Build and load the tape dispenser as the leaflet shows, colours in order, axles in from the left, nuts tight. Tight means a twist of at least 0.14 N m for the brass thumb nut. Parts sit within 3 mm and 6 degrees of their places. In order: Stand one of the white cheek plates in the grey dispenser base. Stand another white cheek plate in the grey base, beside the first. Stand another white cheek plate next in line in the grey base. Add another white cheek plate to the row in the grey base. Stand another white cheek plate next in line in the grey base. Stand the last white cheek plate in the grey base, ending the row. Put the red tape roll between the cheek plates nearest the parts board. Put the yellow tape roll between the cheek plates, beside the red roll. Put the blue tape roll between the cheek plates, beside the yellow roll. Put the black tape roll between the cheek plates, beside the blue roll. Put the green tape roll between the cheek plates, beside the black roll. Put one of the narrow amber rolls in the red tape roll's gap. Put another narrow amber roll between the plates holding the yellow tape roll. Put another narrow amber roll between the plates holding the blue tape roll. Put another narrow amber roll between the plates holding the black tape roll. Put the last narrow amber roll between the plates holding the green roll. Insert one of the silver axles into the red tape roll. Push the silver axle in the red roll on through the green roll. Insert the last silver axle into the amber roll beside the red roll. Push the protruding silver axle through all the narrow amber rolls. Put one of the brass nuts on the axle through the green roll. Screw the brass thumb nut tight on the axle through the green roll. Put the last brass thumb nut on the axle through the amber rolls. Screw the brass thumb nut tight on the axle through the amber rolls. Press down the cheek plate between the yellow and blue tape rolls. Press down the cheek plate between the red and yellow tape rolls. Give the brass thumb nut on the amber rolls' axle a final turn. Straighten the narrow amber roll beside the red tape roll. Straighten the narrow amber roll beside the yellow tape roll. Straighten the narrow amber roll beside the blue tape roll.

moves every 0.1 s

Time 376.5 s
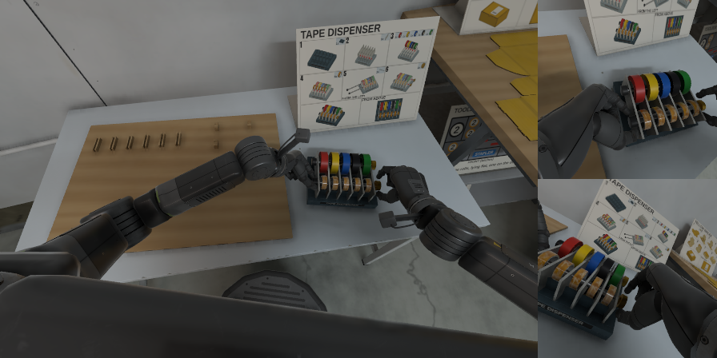C560 R574638324489589545507455589018t515524625i515570625m507543571r490540563l479539557e626591221 L530640329564568466493460408016t515474624i515431625m506456571r490461563l479461558e426613290 E507558

R499503496527500498500m500500502r500500502l500500502e445553440 L500501504469500502500m500500502
R501505495522501498500m500500502r500500502e432554442 L500500503475500502500m500500502r500500502
R503505495515502498500e433543457 L500500502482500501500m500500502r500499502
R502504498l501500501e457524478
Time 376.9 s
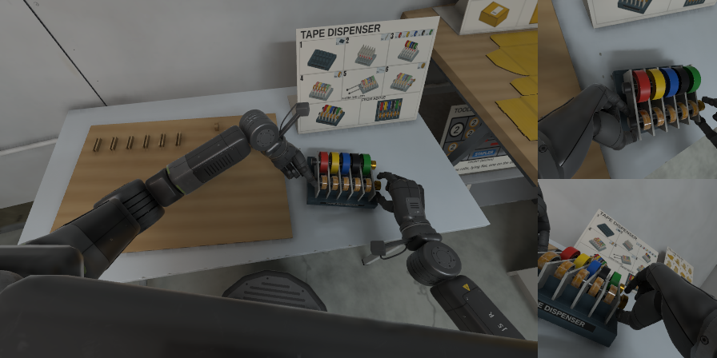C560 R574639324491570570506430571018t515524625i515570625m506543574r490540566l478539559e603610200 L530639330563553443494430429015t515474624i515431625m506456573r490460566l478461559e432609297 E507558

R501502500e481510492 L499500501497500500500m500500501
R501501501501500500500e495503499
hold
hold
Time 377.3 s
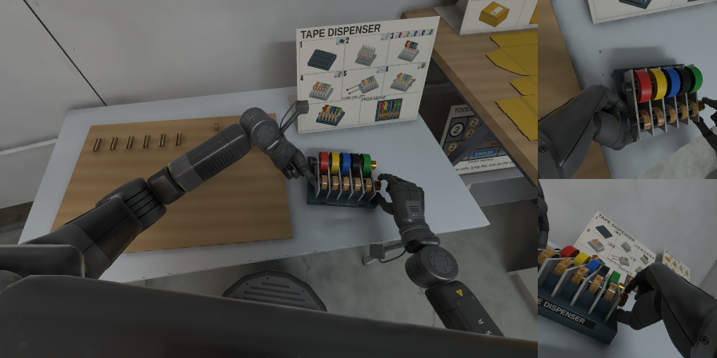C560 R574639324492569572505428569018t515524625i515570625m506543574r490540566l479539559e598612198 L530640330563552442494428431015t515474624i515431625m506456574r490460566l478461560e433609297 E507558

hold
R499499501500501500500t500504500i500497500 L499499499t500497500i499503500
R498499502t500506500i500495500 Lt500495500i500505500
L499500499t500495500i500505500
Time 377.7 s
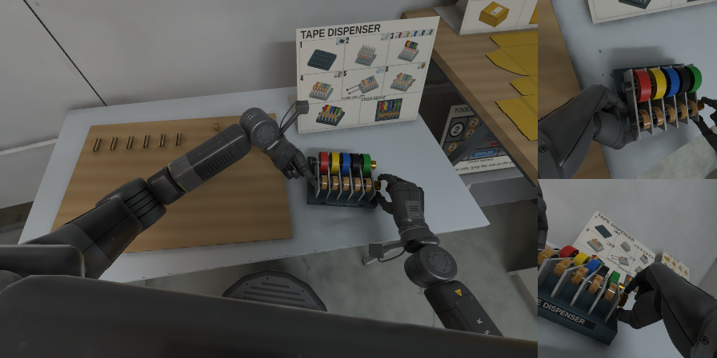C560 R574639324492569572506428569014t515527625i515568625m506543574r490540566l479539559e598612198 L530639330563552442494428430012t515472624i515434626m506456574r490460567l478461560e433609297 E507558

R499499502499500499500t500505500i500495500 L499500499501501500500t500496500i500506500
R499498502495500500500t500503499i500497499 L499499499506501500500t500501500i500502500
R499497503489500501500t501508498i501492498m500500498r500500498l500500499 L500499499513500499500t501495498i501506498r500500499
R499497505482500502500t502515495i502488496m500500497r500500497l500500497 L500498498521499498500t501489497i502511496m500500497r500500497l501500497
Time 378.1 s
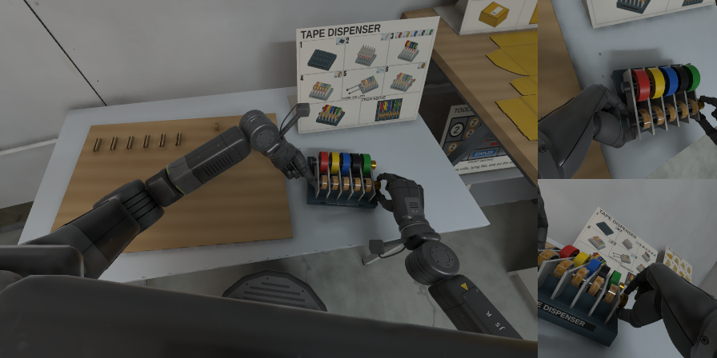C560 R574639324492574567507433574012t515527625i515565625m506543573r490540566l479539559e609607204 L530639329562557446494435424009t515471624i515437626m506456574r490460566l478461560e431610296 E507558

R499497505476500502500t502516495i502488496m500500497e557453554 L499498497527500498500t501485495i502514495
R500497504472500501500t502516496i501488497m500500497r500500497l501500497 L499498496531500498500i502512496m500500497r500500497
R501497504470500501500i501489497m500500497r500500497 L499498496532500497500t501486496i502512496m500500497r500500497l501500498
R500497505469500502500m500500497l501501498 L498499495533500497500m500500497r500500497l501500498e486513474
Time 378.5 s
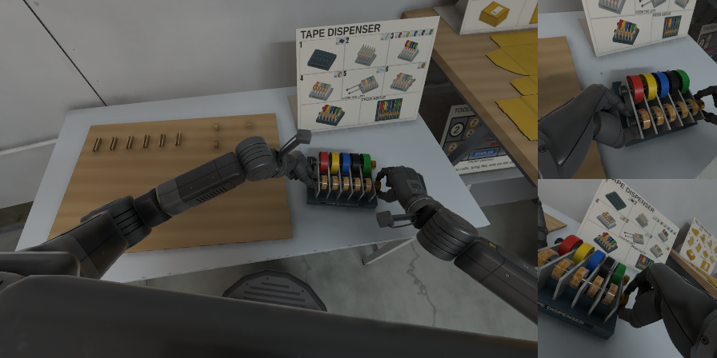C560 R574639325490593536508465593010t515528625i515564625m506543569r490540562l479539556e627590225 L530639329565572474492472404007t516469624i516437625m507456570r490460563l479461556e425614288 E507558

R500498506469500503500t502516495m500500497r500500497l500500498 L498499495535500497500i502513496m500500497r500500497l500500498e489516467
R500498506467500503500 L498500495538500497500m500500497r500500497l500500498e494522454
R499498507466500503500m500500497r500501497l500500498 L498500495539499496500e499524446
R499499507469499503500 L498501496535499497500m500500497r500499497l500499498
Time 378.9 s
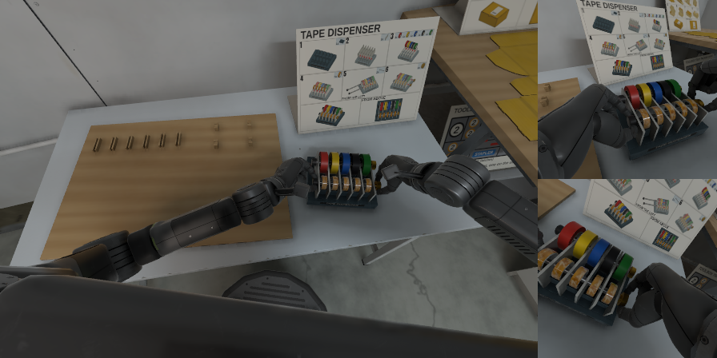C560 R574639325486599491509510599010t516529624i515564625m506544566r490540559l479540553e627587243 L530639328568572512492524403007t516469624i516437625m507456566r490460559l479461554e422622271 E507558

R498499507473499502500 L498502496531500497500
R498499506476500502500t501515496m500501498r500501498l500501499 L498501498528500497500m500500497l500499498
R498499505480500502500 L498501498523499498500
R499499504484500501500 L499502498518499499500m500499498r499499499l500499499e526510451
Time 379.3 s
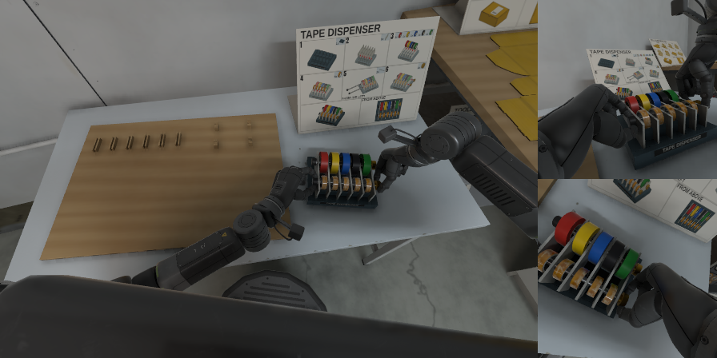C560 R574639326483589457507545589010t515529624i515564625m506544563r490541557l478541552e622588257 L530639328570559539493560420007t516469624i515437625m507456563r490459557l478459552e427628250 E507558

R499500502491500500500m500501499r500501499l500501499 L499502498511500499500
R499499501496500500500 L499501499505500500500
Lt500488497r500498499
hold
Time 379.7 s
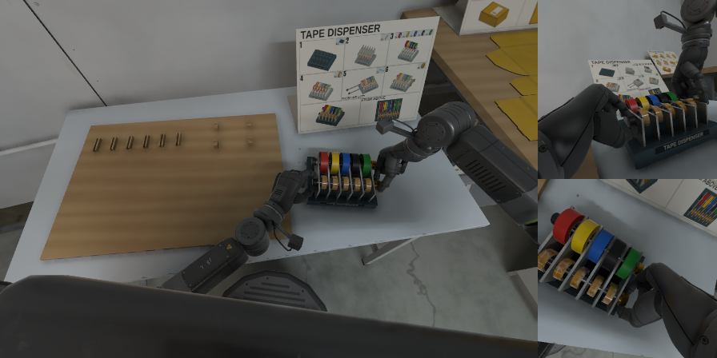C560 R574639326483584449507552585011t515529624i515564625m506545563r490542556l478542551e619589261 L530640328570555545494568427008t516469624i515437625m507455562r490458556l478459551e432629242 E507558

hold
hold
R499499501t501509497i501493498 L498499500t500492498i501508498
R499498502501500500500t500502500i500499500 L498498500499500500500t500499500i500501500
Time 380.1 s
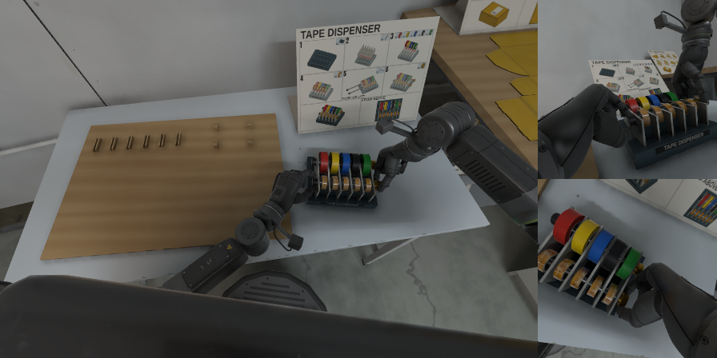C560 R574639326483585449507552585011t515529624i515564625m506545562r490542556l478542551e619589261 L530640328570555545494568427008t516469624i515437625m507455562r490457556l478458551e432629242 E507558

R499497501506500500500t500499500i500501500 L498497501494500500500t500501500i500499500
R500497499511501499500t500499500i500502500 L499496503488500500500t500501500i500499500
R500498497518501498500t500499500i500502500 L499497504480500501500t500502500i500498500e475489552
R499498495523500498500t500498500i500502500 L499498504473500502500t500502500i500497500e478484559
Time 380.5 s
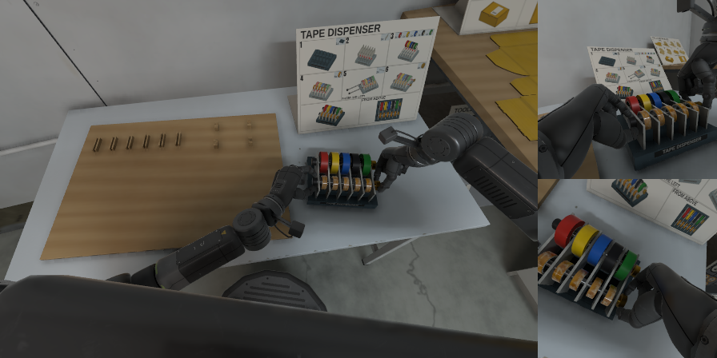C560 R574639326484593467508534594015t515526625i515567625m506545562r490542556l478542551e623588255 L530639328570564533494551414012t515472625i515435626m507455562r490457556l478458551e425627254 E507558

R499498493526500498500t500497500 L499499504469500503500e486482558
R499499493530500498500 L500499504465501503500
R499500493533500498500i500501500m500499505r500500503l500498504 L500499505462501503500m500500501r500500501
R498500493533500498500i500501500m500498507r500499504l500499503 L500498505461501503500m500501505r500500503l500501501
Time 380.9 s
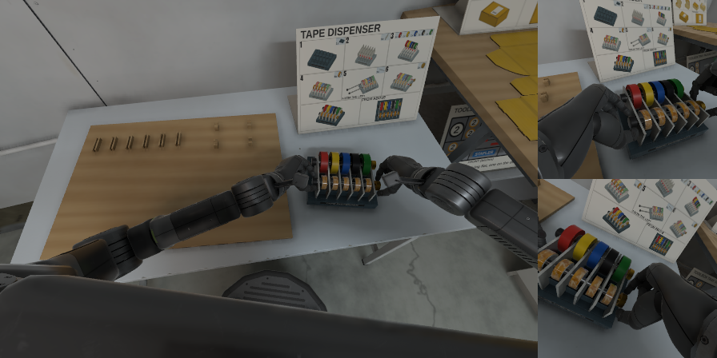C560 R574639325487599510509491599018t515524625i515568625m506544565r490542558l478540553e629586238 L530639329567574497492503400014t515473624i515433625m507455563r490457556l478458551e422619276 E507558

R498500494531500498500m500498507r500498507l501498506 L500499505464501503500t500501500i500499500m500501506r500502506l501502505
R498501494529500498500m500498504 L500500505466500503500m500500506r500501503l500501504
R498502495528500498500i500501500m500499503r500500504l500500503 L499501505467500502500m499499504r500502505l500501503e512484528
R497502496528500498500m500500502r500500502l500500502e467539449 L500501504468500502500m499499503r500501504l500500502
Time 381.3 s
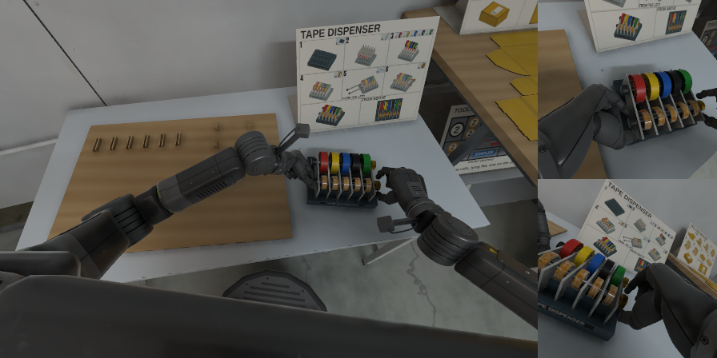C560 R573638324489586549507451587017t515524625i515570625m507542571r490541564l478540558e626591221 L530640330564566462493455411015t515474624i515432625m506455570r490459562l478460555e426613290 E507558

R499503496527500498500m500500502r500500502l500500502e445553440 L499501504470500502500r500502503
R501504496522501498500m500501502e432553443 L500501502475500502500m500500502r500500502l501500502
R503505496515502498500e432543457 L499500502482500501500r500500502
R502504498508501499500e455525477 L500499502490501501500m500500502l500500502
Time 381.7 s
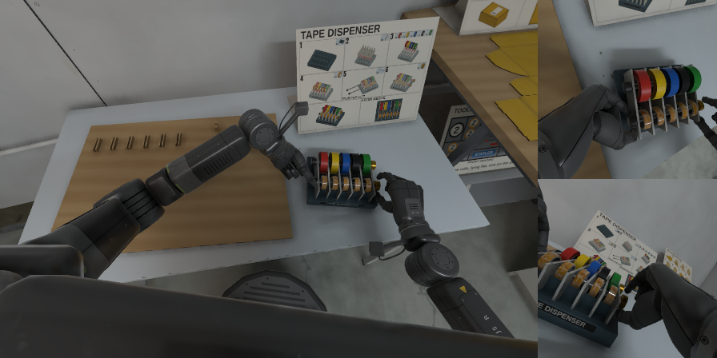C560 R573639324491570571506429570018t515524625i515570625m507543573r490540565l478539559e602610200 L530639330563552442494429430015t515474624i515432625m506455572r490460565l479461558e432609297 E507558

Rm500501501e480510491 L499500501l500500502
Lm500500501
R501499501500501500500 Lm500501501
hold
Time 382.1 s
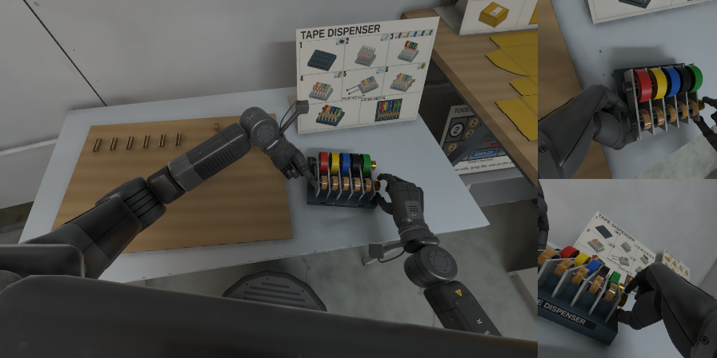C560 R574639324492569572506428569018t515524625i515570625m507544574r490540565l478539559e597613198 L530640330562552441494428431015t515474624i515432625m506456573r490460566l478461559e433609297 E507558

R499499500 Lm500501501
Rt500504500i500498500 Lt500497500i500503500
R498500501t500506500i500496500 L500500500500499499500t500495500i500505500m500500501
R498501502500500499500t500506500 L500501500t500495500i500505500
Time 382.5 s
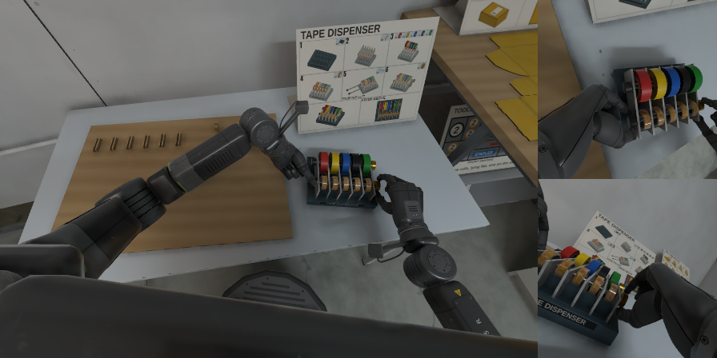C560 R574640324492569572506428569013t515528625i515568625m507544574r490540565l478539559e597613198 L530640330563552442494428431010t515471625i516435626m506457574r490460566l478461559e433609297 E507558

Rt500505500i500496500 Lt500495500i500505500
R499499502500500500500t500501499i500499500 L499500500501500500500t500499499i500502499
R499497502495500501500t501506498i501495499m500500499 L499499499506500499500t500494498i500507498m500500499r500500499l501500499
R499497503489500501500t501512496i501490497m500500497r500500497l501500497 L500499498513500499500t501488496i502512496m500500497r500500497l501500497
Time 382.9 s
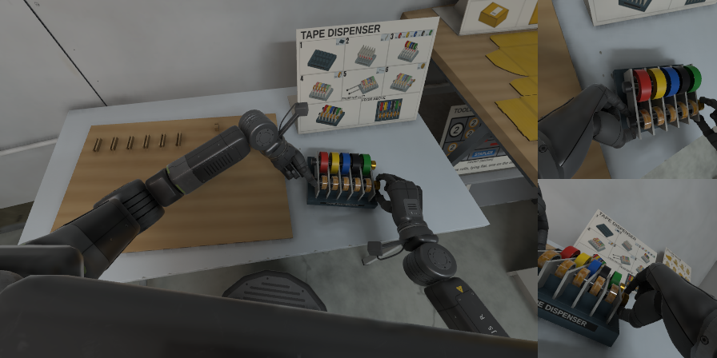C560 R573639324492572569506431572011t515529624i516566625m507544573r490540565l478539559e601611200 L530640330563554445494432427008t515470624i515437625m506456574r490460566l479461559e432609296 E507558

R499496505482499501500t502515496i502487497 L500498498521500498500t501485496i502514496
R500497505476500502500m500500497r500500497e560452555 L499498497528500498500m500500497r500500497
R501498505472500502500t502515496m500500497r500500497l501500498 L499498496531500497500m500500497r500500497l500500498
R501498505470500501500m500500497l500500498 L499498496533500497500m500500497l500500498
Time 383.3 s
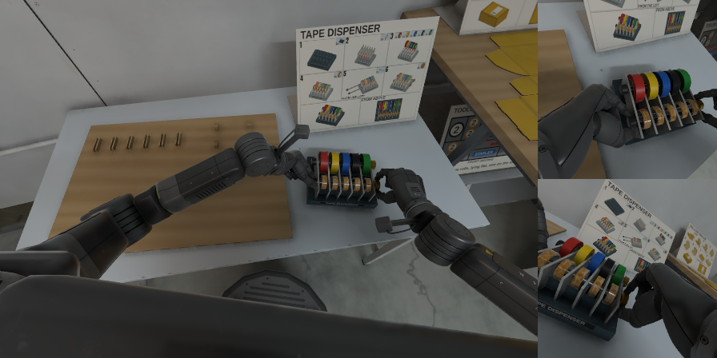C560 R573639325489590541508459591010t515529624i516565625m507544569r490540561l479539556e624594220 L530639329565570470492466406007t516469624i515437625m506456570r490460562l479460556e425613290 E507558

R500497506469500502500t501515496m500500497r500500497l500500498 L499499496533500497500m500500497r500500497l500500498
R500498507468500502500m500500497r500500497l500500498 L499500496535500497500t500487496m500500497r500500497l500499498
R500499507467500503500 L499500496538500497500
R499500507466499503500m500500497r499501498l500501498 L499501495539499497500m500500497r500499497l500499498
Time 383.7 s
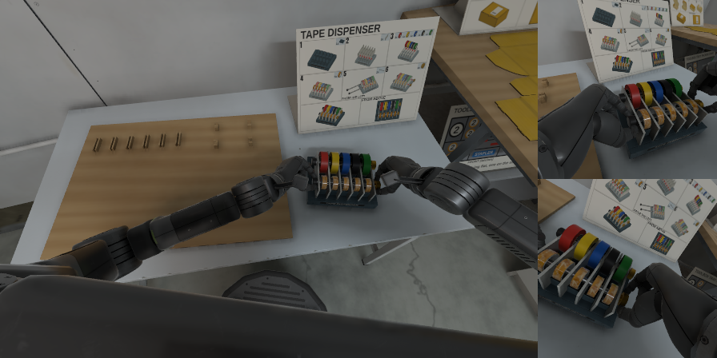C560 R574639325486599497509504600010t516529624i516565625m507544566r491540558l479539553e628587238 L530639329568573507491518402007t516469624i515437625m506456567r490460559l479459553e422620276 E507558

R499500507469499503500 L499501496535499497500
R499500507473499502500 L499501497531500497500t499487496i502514495m500500497l500499498
R499501506476500502500i501489496m500501498r500501499l500501499 L499501498528500497500
R498501505480500502500 L499502498523499497500m500499498r499499499
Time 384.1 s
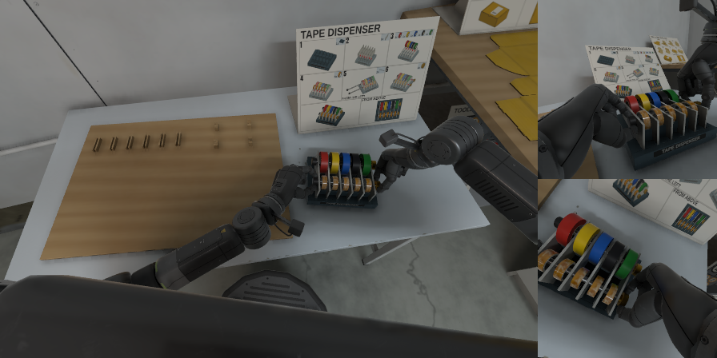C560 R574639326482590460508541591010t516529624i516565625m507544563r490541557l478541552e623588254 L530639328571560537493558419007t515469624i515437625m507456563r490459557l478458551e425627255 E507558

R498500504484500501500 L499502498519499498500
R499500503490500500500i501489497r500501499l500501499 L499503498511500500500
hold
hold
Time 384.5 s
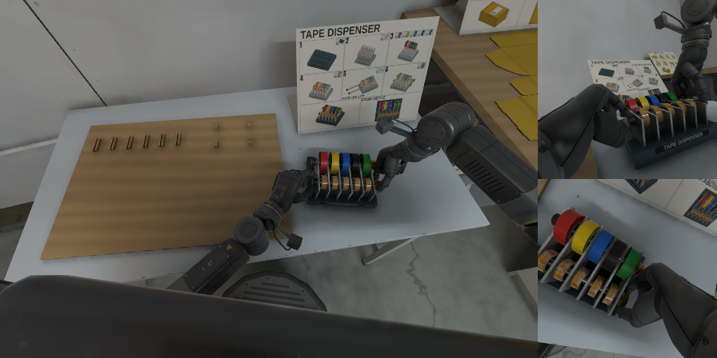C560 R574639326482584450507552585011t515530624i515565625m507545563r490542556l478542551e619589261 L530640328571554544493568427007t515469624i515437625m507455563r490458556l478458551e435630238 E507558

hold
R499499501
hold
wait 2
Rt501509498i501493498 L499499501t500492498i502508498r500499500
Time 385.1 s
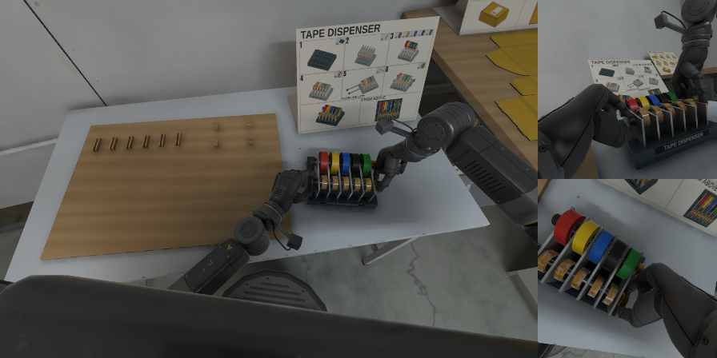C560 R574639326482585450507552585011t515530624i515565625m507545563r490542556l478542551e619589261 L530640328571554544494568427007t515469624i515437625m507455563r490458556l478458551e435630238 E507558

R499498501501500500500t500501500i500499500 L498498501t500499500i500501500r500499500
R499498501505500500500t500499500i500501500 L499496502495500500500t500501500i500499500r500501500
R500498499511500499500t500499500i500502500 L499496503488500500500t500501500i500499500r500501500
R500498497518500498500t500499500i500502500 L498498504479500501500t500502500i500498500e466487562
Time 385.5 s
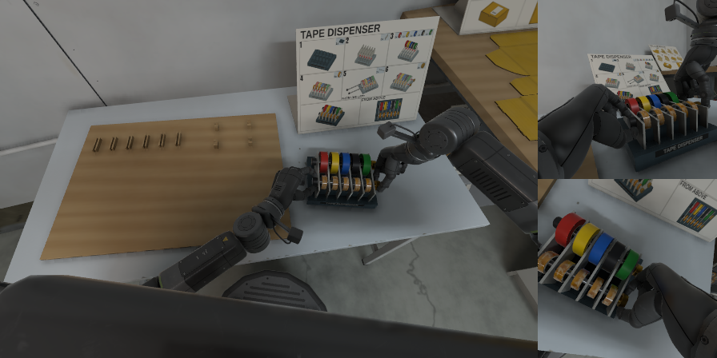C560 R574639326483590460508542590014t515527625i515567625m507545563r490542556l478542551e621589258 L530639328571559538494559420011t515472624i515436625m507455563r490459556l478458551e429629247 E507558

R499498495523500498500t500499500i500502500 L499499504473500502500t500501500i500497500e474483564
R499498494526500498500t500499500i501500500 L499499504469500504500
R499499494530500498500i500499500 L500498504464500504500t500500499
R499499493533500498500t500498500i500499500m500500502r500499502l500499501 L500498505461501503500t500500499
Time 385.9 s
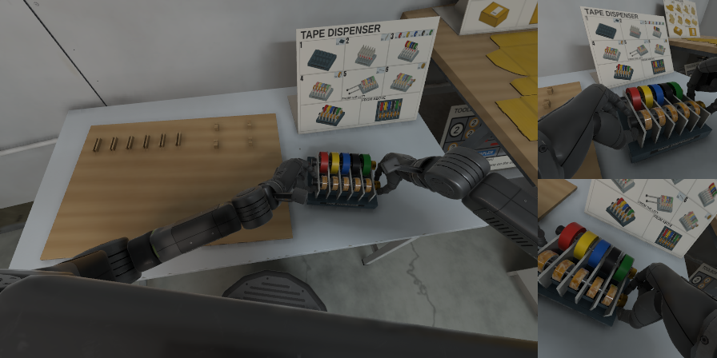C560 R574639325486599498508503600015t515526625i515567625m507545563r490542556l478542551e627587243 L530639329568573507493517402014t515473624i515433625m507455563r490459556l478458551e422622271 E507558

R499499493533500498500i499500500 L500499505462501503500e504478548
R498500493531500498500r500500501 L499499505464500503500e507479542
R498501495529500498500i500501500m500499504r500500502l500500501 L499500505466500503500m500501502r500500502l500501501
R498502495529500498500i500502501m500499505r500498503l501497503 L500500506466500503500t500501501m500501505r500501504l500501504
